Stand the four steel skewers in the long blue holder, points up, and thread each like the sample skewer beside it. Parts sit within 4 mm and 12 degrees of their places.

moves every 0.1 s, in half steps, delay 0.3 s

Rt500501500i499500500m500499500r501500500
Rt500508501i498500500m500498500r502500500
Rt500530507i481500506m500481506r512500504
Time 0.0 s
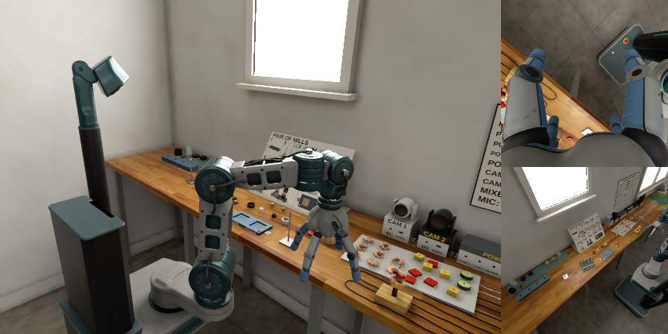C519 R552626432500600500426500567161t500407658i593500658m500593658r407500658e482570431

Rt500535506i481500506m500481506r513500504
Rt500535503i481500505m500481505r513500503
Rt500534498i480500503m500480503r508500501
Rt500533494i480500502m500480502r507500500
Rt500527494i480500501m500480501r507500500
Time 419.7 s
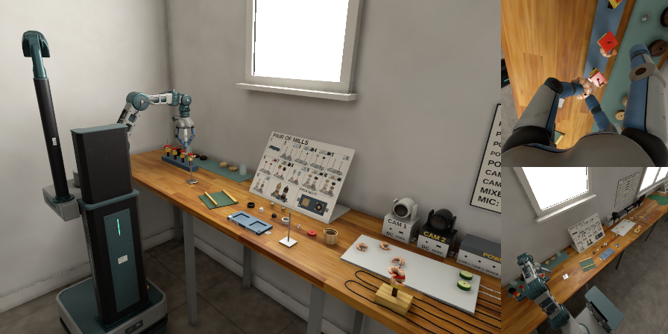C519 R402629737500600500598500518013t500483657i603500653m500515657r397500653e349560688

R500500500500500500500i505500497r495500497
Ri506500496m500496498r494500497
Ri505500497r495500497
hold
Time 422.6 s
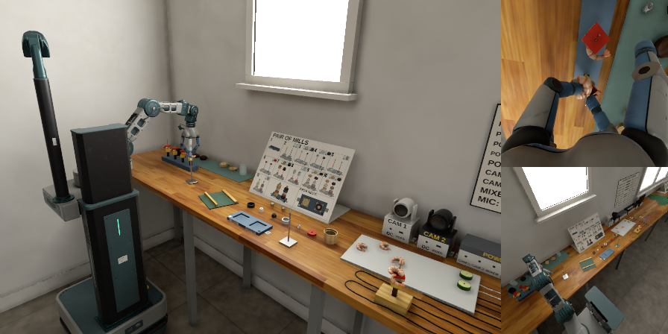C519 R407644742495600500599505516016t500482657i609500649m500516657r391500650e363568689

R501442477500504500500i501500499m500501500r499500500
R500432452501510498500i508500495m500502500r492500495
R501434423501514496500i510500493r489500492
R501444404501516496500i511500492r489500491
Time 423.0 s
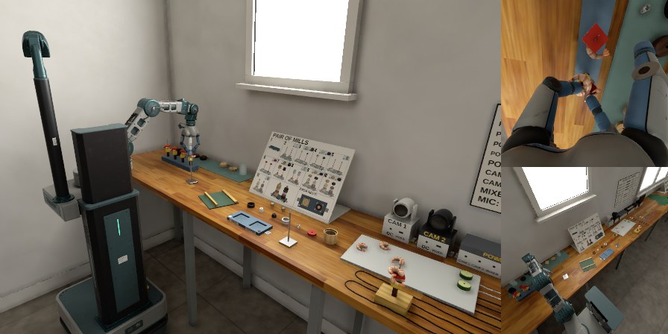C519 R407639741495600501599505516018t500481657i608500650m500518657r391500650e362566687

R501452398501518498500i508500493r494500495
R503454398501518498500i506500495r495500495e470464421
R502458406501518496500
R502462415501516496500i502500498r497500497
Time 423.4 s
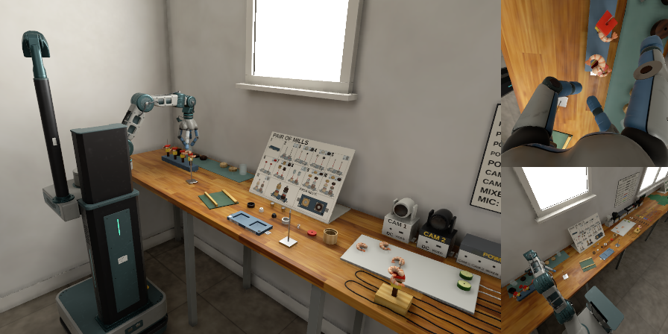C519 R407627725498600502600502506020t500481657i619500643m500519657r380500642e355556673

R501470431499512497500i501500499
R500476446498510499500
R502482461500508500500
R500486473500504500500
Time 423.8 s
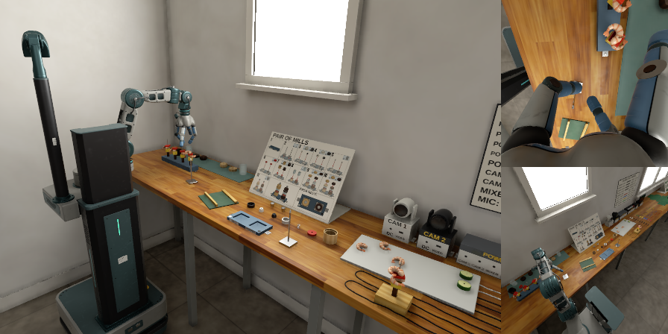C519 R408617705501600504600499493020t500481657i623500639m500519657r377500638e348551660

R500494485
R499498496
hold
hold
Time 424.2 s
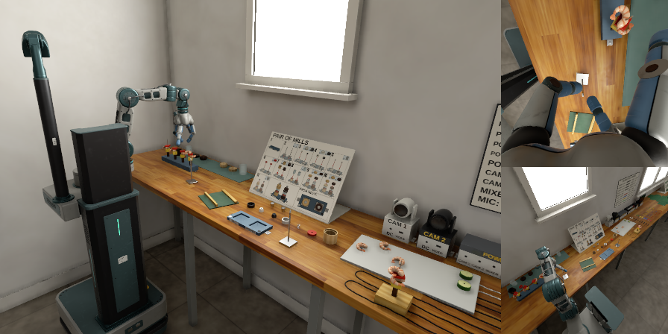C519 R408615699502600504599499490020t500481657i624500638m500519657r376500638e346551657

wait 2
B499500500
B495500500
R500500500500502500500 B490500500
R503500499 B485500500
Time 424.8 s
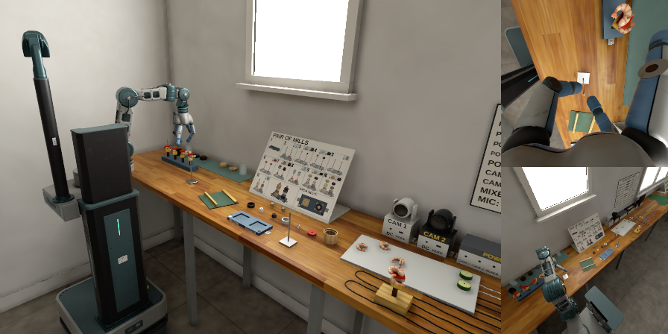C519 R408615698501600504599499490020t500481657i624500638m500519657r376500638e347551657

B481500500
B477500499
B472500499
B467500499
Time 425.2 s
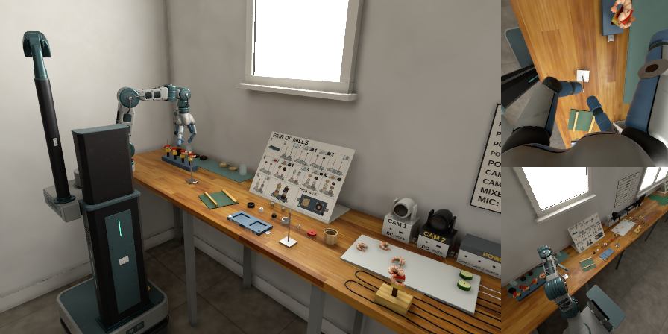C519 R412615694502600504599499489020t500481657i624500638m500519657r376500638e351551653

B463500499
B459500499
B455500499
B452500500
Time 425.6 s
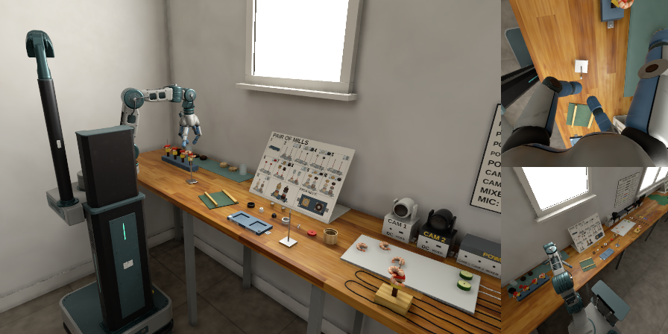C519 R423615685502600504599499489020t500481657i624500638m500519657r376500638e361551643

B448500499
B445500499
B441500499
B439500499
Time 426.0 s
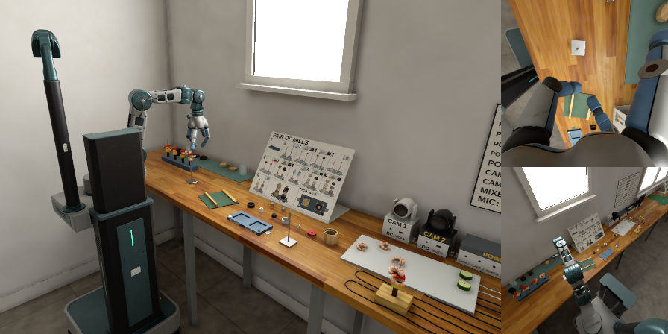C519 R438615670502600504599499488020t500481657i624500638m500519657r376500638e377551629

B436500499
B434500499
B431500499
B430500499
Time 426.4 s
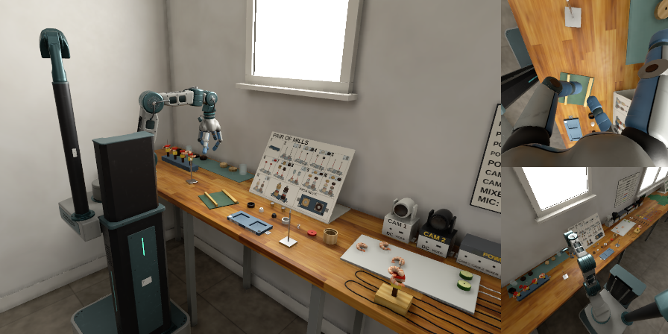C519 R457615652502600504599499488020t500481657i624500638m500519657r376500638e396551611

B428500499
B427500498
B426500498
B425500498
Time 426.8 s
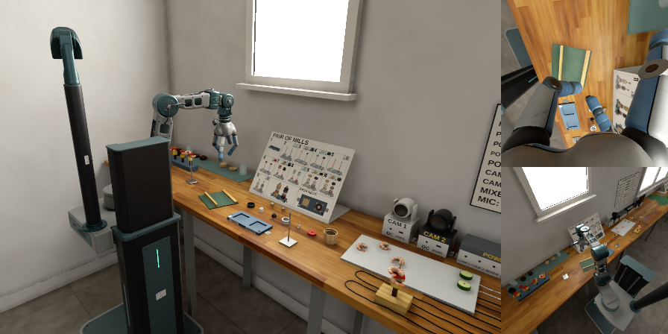C519 R480615631502600504599499488020t500481657i624500638m500519657r376500638e418551589

B425500499
B425500499
B425500499
B425500499
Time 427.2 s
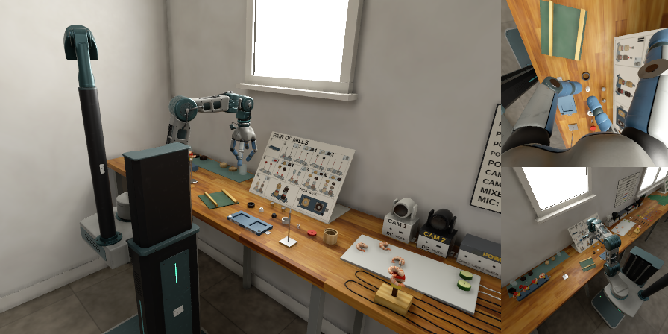C519 R501615610502600504599499487020t500481657i624500638m500519657r376500638e442551567

B426500499
B428500498
B429500498
B430500499
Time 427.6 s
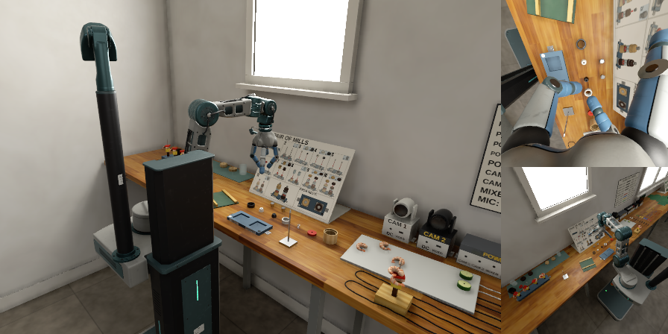C519 R525615587502600504599499487020t500481657i624500638m500519657r376500638e466551544

B432500499
B435500499
B437500499
B440500499
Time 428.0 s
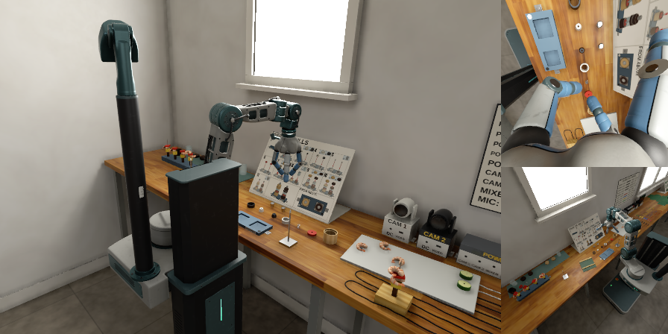C519 R550615563501600504599499487020t500481657i624500638m500519657r376500638e488551523

B443500499
B446500499
B449500499
B453500499
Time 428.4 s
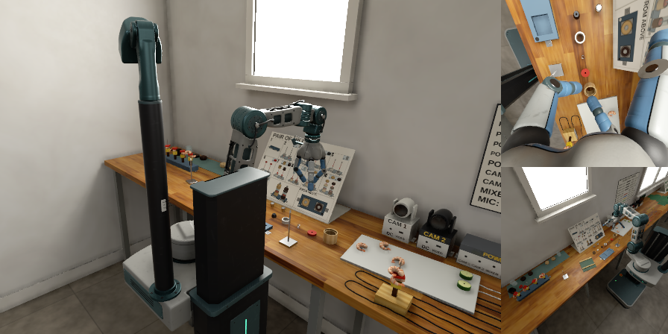C519 R569615544502600504599499486020t500481657i624500638m500519657r376500638e507551504

B457500499
B461500499
B465500499
B469500500
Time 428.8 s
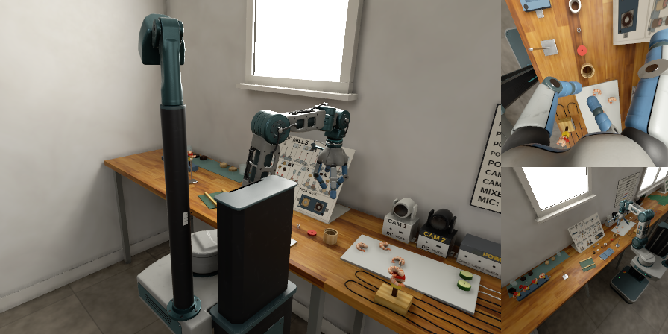C519 R583615531502600504599499486020t500481657i624500638m500519657r376500638e522551490

B474500500
B478500500
B482500500
B487500500
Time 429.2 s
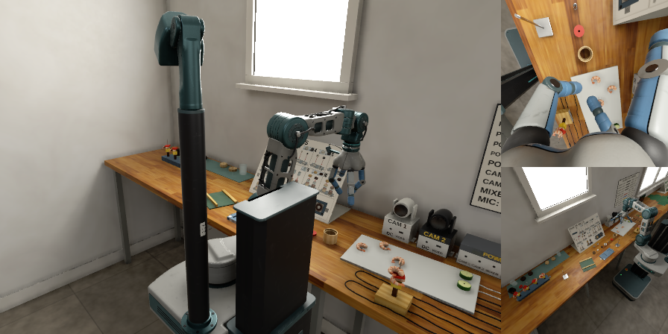C519 R594615520501600504599499486020t500481657i624500638m500519657r376500638e532551480

B492500500
hold
hold
hold
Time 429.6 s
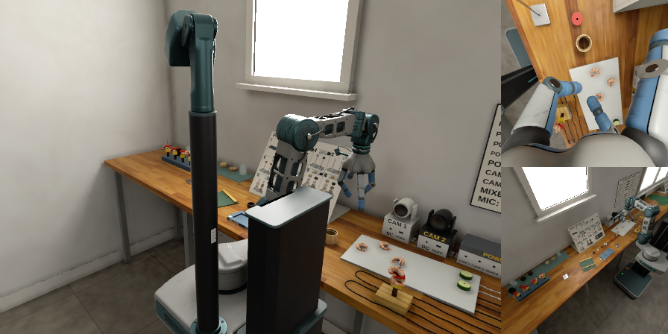C519 R598615515501600504599499486020t500481657i624500638m500519657r376500638e536551475

R513514493500502500500
R530530484501506498500
R550550476501510498500
R560564470501512496500
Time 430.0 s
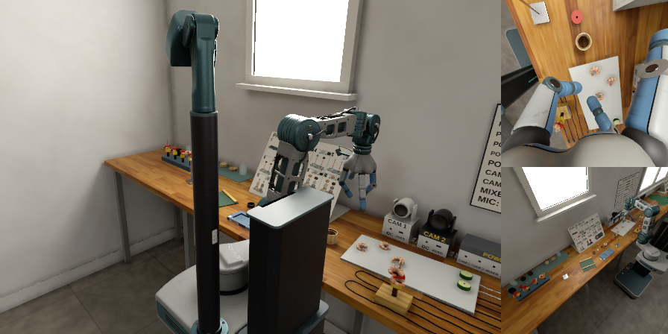C519 R599616515502600504599499486020t500481657i624500638m500519657r376500638e537551476

R567572467499512496500
R570574465499512496500
R572574464499514496500
R572574464502514494500
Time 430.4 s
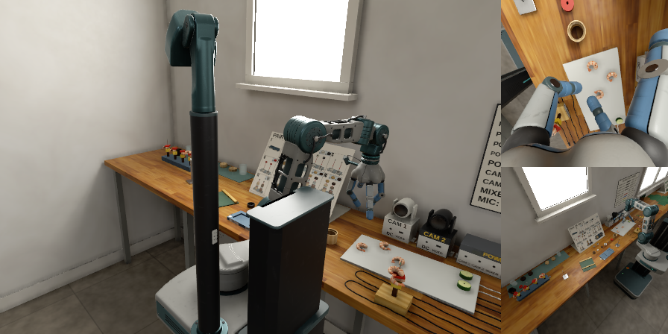C519 R609626510503600504598498479020t500481657i624500638m500519657r376500638e544553476

R572574466502514494500
R569572467500514494500
R564564470499512496500
R555556473499510496500
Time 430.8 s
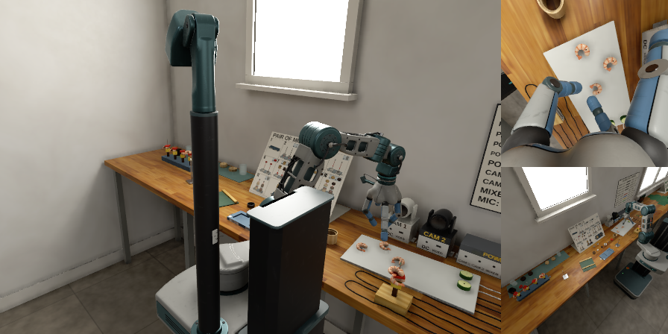C519 R624642503506600503595496470020t500481657i624500638m500519657r376500638e557558476

R545544478499508496500
R534534484501506496500
R524524489501504496500
R515516492
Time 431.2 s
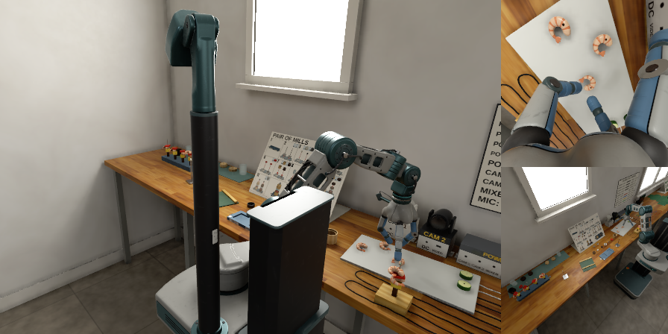C519 R636655497508600502592494462020t500481657i624500638m500519657r376500638e567565476

R507506498501502498500
hold
hold
hold
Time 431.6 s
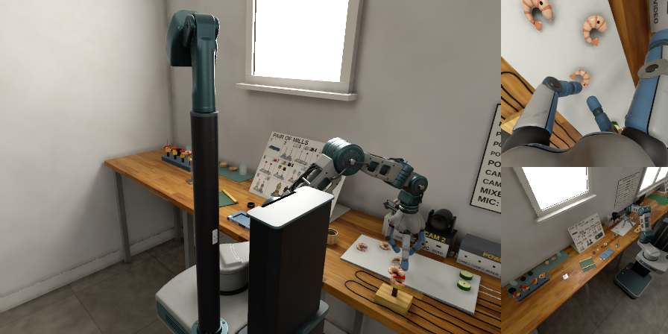C519 R641659495509600502591493460020t500481657i624500638m500519657r376500638e570568476

hold
R500518500
R501534498498502499500
R503542499
R503536499500502500500
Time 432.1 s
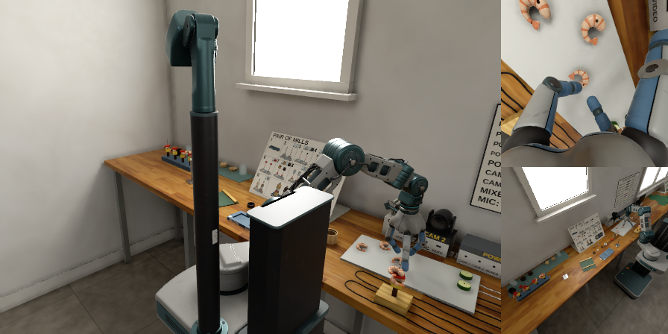C519 R641660495510600503591492459020t500481657i624500638m500519657r376500638e570568476

R501528498500502500500
R501520498
hold
hold
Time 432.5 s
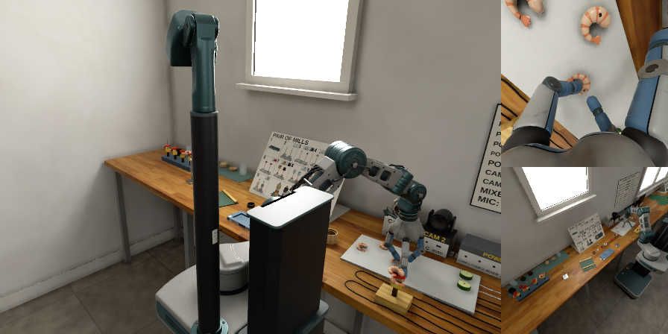C519 R642667494509600502590492458020t500481657i624500638m500519657r376500638e573571477

Rt500500501
hold
Rt500499501
hold
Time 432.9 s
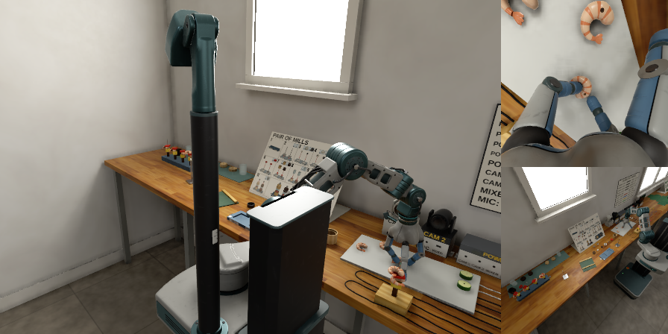C519 R642669494510600502590492458020t500481657i624500638m500519657r376500638e573572477

hold
hold
hold
R500502500
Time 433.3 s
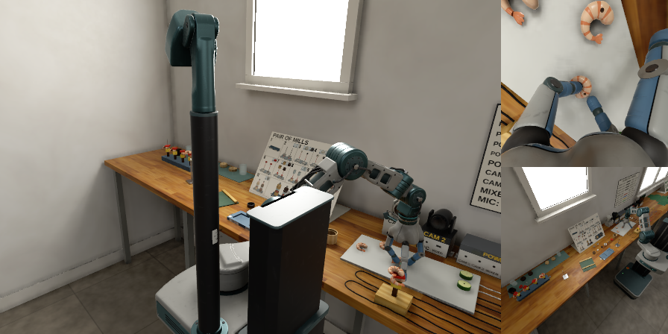C519 R642669494510600502590492458020t500481658i624500638m500519657r376500638e573571477

hold
Rt500499500
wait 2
Rt500500501m500496500
Rt500500501
Rt500499500m500496500
Rt500500499m500496500
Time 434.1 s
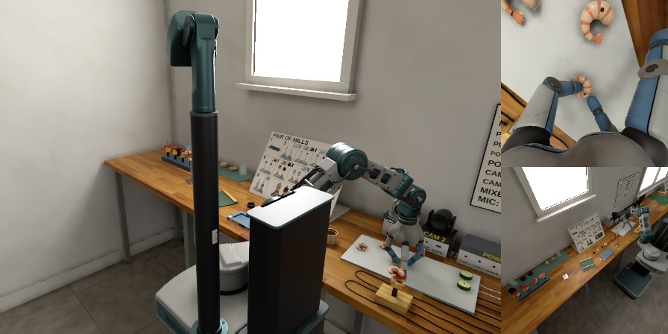C519 R642669494509600502590492458019t500481657i624500638m500519657r376500638e573572477

Rt500504498i499500501m500497498r501500501
Rt500507498i494500505m500494497r505500504
Rt500506498i493500506r507500506
Rt500503499i493500506m500496498r507500505
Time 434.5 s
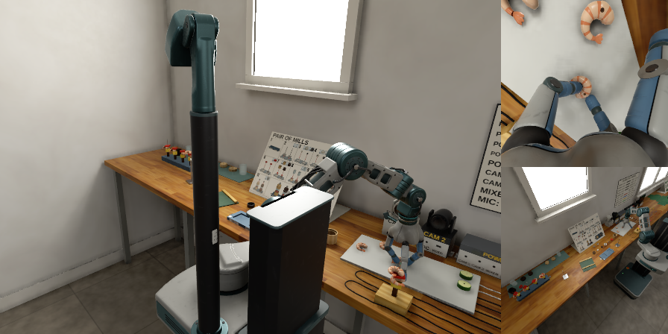C519 R642669494509600502590492458015t500481657i624500638m500515657r376500638e573572477

Rt500501499i493500505m500497498r506500504
Ri493500505r505500504
Rr502500502
Rt500502500
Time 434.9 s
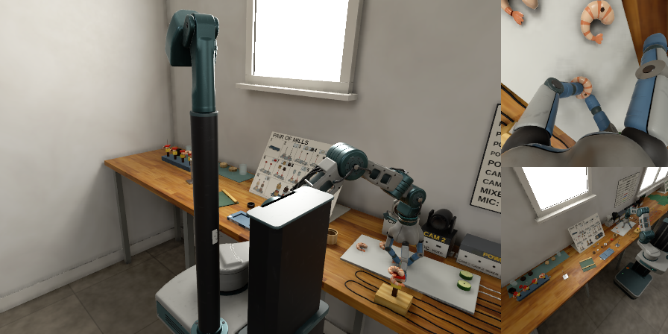C519 R642670494510600502590492458013t500483657i617500644m500515657r383500643e573572477

Rr503500502
R500496500
R498478499498500506500e502500492
R495454503498500512500
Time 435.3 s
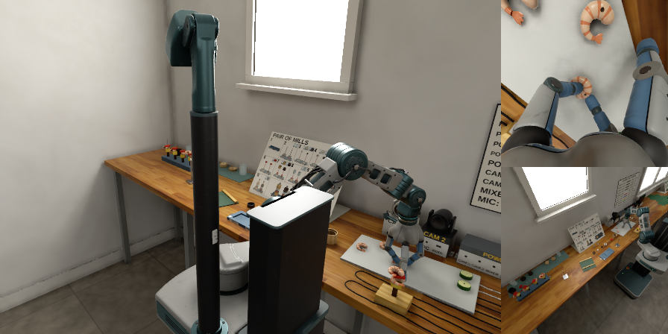C519 R642669494510600502590492458014t500483657i611500648m500515657r386500646e573572477

R478434516498500512500
R459424531499498510500
R437426547498496506500t500503498m500496498r501500501
R428432551499494502500t500504498i498500501m500495498r502500502
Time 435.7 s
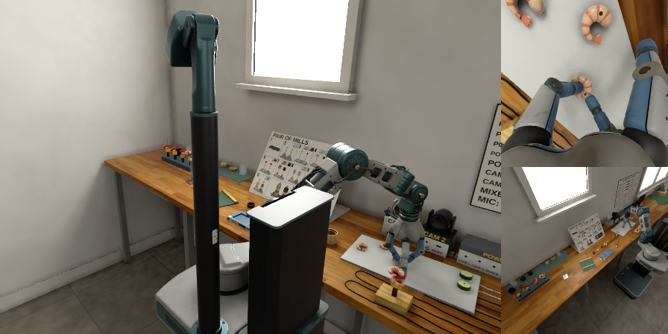C519 R640661495504600501591497458014t500483657i611500648m500515657r388500648e572570476

R420438555500494500500i497500502m500494498r504500503
R419438556500494500500t500504498i495500503m500493497r505500503
R419438556500494500500i495500503r505500503
R419438556500494500500i495500503r505500503e435470507
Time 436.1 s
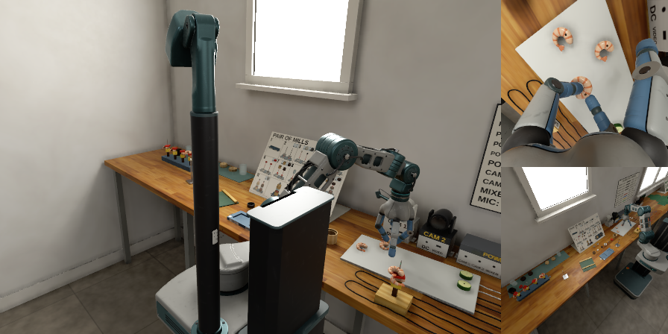C519 R626647505502600500592498461013t500483657i610500649m500515657r390500649e560561480

R419438556500494500500i496500502r504500502e438474504
R422438555500494500500
R421438557500494500500
R422440555500496500500
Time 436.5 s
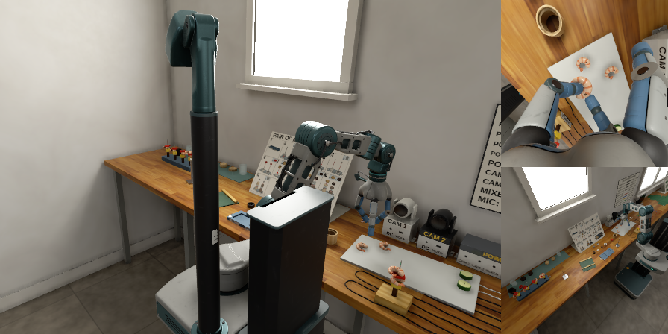C519 R611636516503600501593497465013t500483657i605500652m500515657r395500652e545554482

R430446549500496500500
R438452543500496500500
R451462537500496500500
R460470527t500503499m500495497
